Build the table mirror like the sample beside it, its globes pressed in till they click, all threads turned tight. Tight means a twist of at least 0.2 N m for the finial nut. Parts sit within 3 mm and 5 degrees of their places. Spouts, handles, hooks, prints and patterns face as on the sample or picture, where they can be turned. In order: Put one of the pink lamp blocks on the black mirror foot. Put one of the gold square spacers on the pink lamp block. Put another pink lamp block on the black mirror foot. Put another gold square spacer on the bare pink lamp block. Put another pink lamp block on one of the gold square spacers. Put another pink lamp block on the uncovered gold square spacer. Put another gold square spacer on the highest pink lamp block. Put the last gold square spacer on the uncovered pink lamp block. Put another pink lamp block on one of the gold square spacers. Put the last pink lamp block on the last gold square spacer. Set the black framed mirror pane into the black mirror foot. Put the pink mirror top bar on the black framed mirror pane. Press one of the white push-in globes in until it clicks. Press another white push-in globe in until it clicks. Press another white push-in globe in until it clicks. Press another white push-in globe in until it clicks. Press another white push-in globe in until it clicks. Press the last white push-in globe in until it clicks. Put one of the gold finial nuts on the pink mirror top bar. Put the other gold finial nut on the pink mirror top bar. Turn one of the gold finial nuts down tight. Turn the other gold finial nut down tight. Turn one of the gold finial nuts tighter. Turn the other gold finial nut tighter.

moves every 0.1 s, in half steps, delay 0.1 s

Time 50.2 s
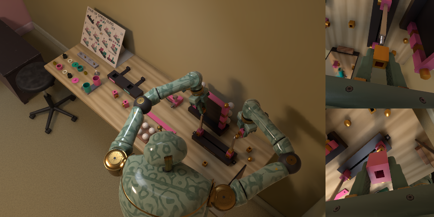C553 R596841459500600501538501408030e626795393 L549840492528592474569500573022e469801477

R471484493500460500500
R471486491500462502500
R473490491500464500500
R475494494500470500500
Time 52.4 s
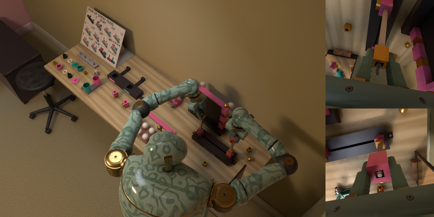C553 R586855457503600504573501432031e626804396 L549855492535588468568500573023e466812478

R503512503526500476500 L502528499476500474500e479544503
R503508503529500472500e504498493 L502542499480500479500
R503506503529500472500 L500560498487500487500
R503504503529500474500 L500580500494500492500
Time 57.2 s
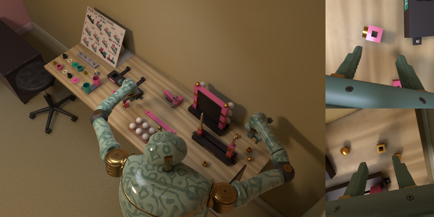C553 R618878469509599508564500423043e627819393 L436888553485594529587498549060e410824474

R500600500491504512500 L464530520513504507500
R498582500493502511500 L484514508
R499554498496502507500
R499524498
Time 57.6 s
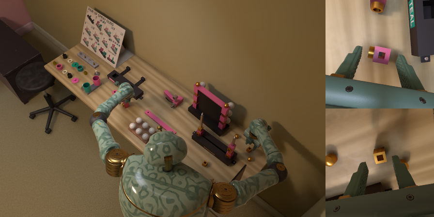C553 R618897470500600501562501421043e623829398 L430893556482591537588498547060e408828472

hold
hold
R500500500
hold
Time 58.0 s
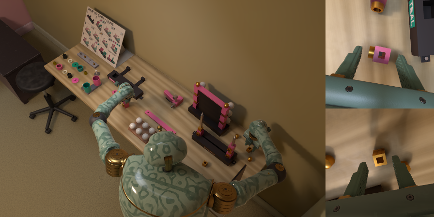C553 R618899470499600501561501421043e623830398 L430893556482591537588498548060e408828472

hold
R499508498 L500516502
R500520498 L499532504
R500530500500498498500 L497546503
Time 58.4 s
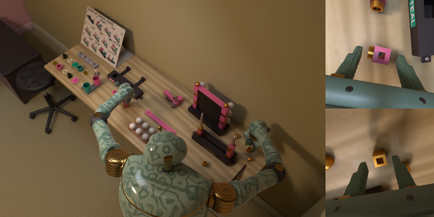C553 R618900470500600501561501421043e622831398 L430896557482591536588498547060e409828472

R500530500 L497550503
R500526498 L497546503502500499500
R500522498 L497534503
R500514500 L500518500
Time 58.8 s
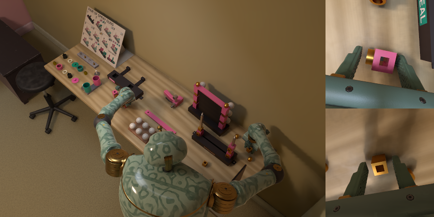C553 R618906470500600501562500422043e621834399 L429906558483591537588497548060e413833473

hold
hold
R499498498500500500460 L498498500500500500460
R499498498500500500460 L498498500500500500460
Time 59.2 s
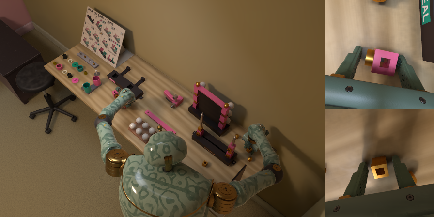C553 R618908470500600501562500421043e621835399 L429907558483591537588497548059e414834473

R500498498500500500465 L500498500500500500460
L500498498500500500490
R500496500 L500496498500500500490
R498480500 L500480498500500500490
R496460499e509476498 L502460499e487476501
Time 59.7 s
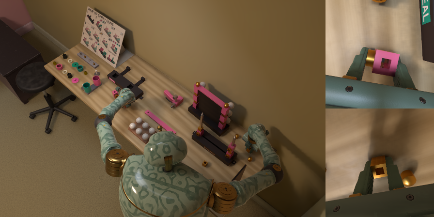C553 R618907470500600501562500421022e621835399 L429907558483591537588497548040e414834473

R495436497500498500500e514462493 L510436494500498500500e481464502
R491416494 L520420486500496500500
R482402491500496502500 L536412478500494500500
R474396490500494502500 L552412473498494500500
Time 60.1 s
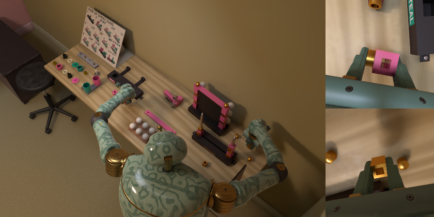C553 R617893469501600501563501422022e623828397 L432893556482591537587497549040e409828473

R464396485498492500500 L564418466498494500500
R459398484498492500500 L573426462500492500500
R453400480498492500500 L578432457500492500500
R451400480500494502500 L583436454498494501500
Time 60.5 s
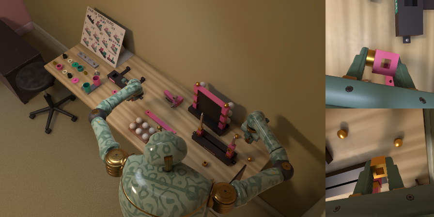C553 R609871466501600501567500426022e626818395 L446877549480591536584497553040e408821473

R447402479500494502500 L586442453498494501500e535468519
R444406478498494501500 L587446453500494500500e540466520
R438412477498492500500 L589448454500492500500
R434420476498492500500 L590450452498492500500
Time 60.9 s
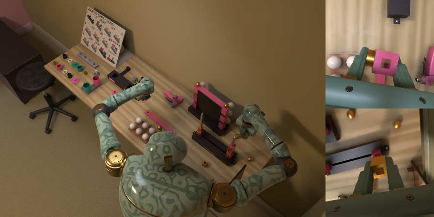C553 R598852462500600501570500429022e627808395 L463865539478591535582498557040e414815477

R440440475 L592454450498494500500
R451460480500496502500 L592456450500494500500
R472480489 L592458450500494500500
R489492495 L592458450500494500500
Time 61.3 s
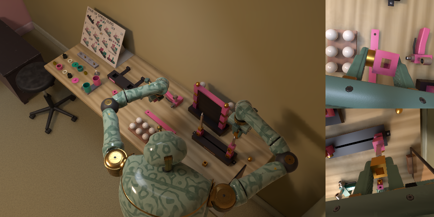C553 R587841457501600501573500432022e625799397 L482855528476591533579498561040e426808480

L592462450498494500500
L592464450498492500500
L595464449500492500500
L593466448500494500500
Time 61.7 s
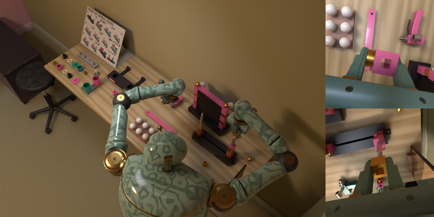C553 R586841457500600500573500432022e625798397 L501848518474591531576499565040e443800481

L595470449500494498500
L595472449500494498500
L595474449500494500500
L592478450500494500500
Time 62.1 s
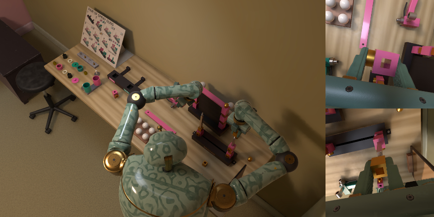C553 R586841457500600500573500432022e625798397 L521842507473591530573499569040e462792478

L583486454
L569492461500496498500
L548496472
L531498481500498500500
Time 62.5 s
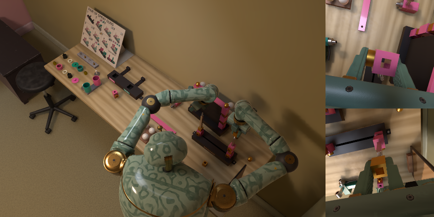C553 R586841457500600500573500432022e625798397 L538839498472592529570499571040e480790469

L516498492
hold
hold
hold
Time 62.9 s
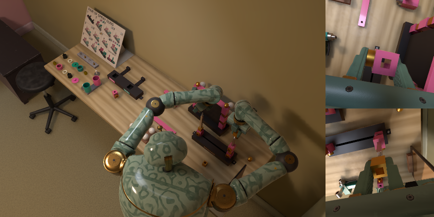C553 R586841457500600500573500432022e625798397 L541839496471591529570499572040e485791466

hold
hold
L499498498
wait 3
R500504500500500500507
R500510500
